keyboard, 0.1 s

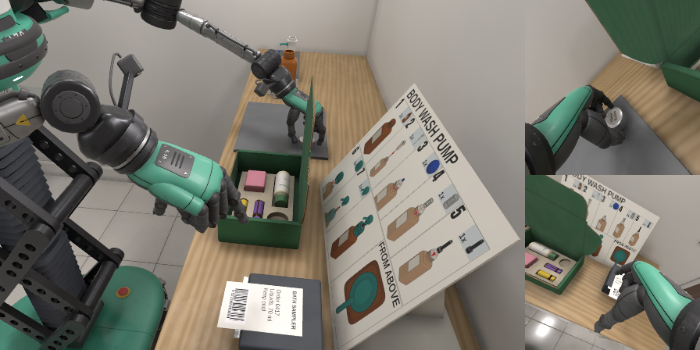R -71 346 385, 2 97 24, 100 1 -10, 72, tips 15 -12 123, 15 105 124, 6 44 75, -10 40 66, -21 39 60. L 138 502 859, 12 99 -4, -94 12 32, 33, tips 15 -13 124, 15 -80 125, 6 -44 74, -10 -40 66, -21 -39 59. Base. Camera 535, 2 59 81, 100 -4 0

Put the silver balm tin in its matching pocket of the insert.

R> x1 L> x1 thumb 0 -2 0
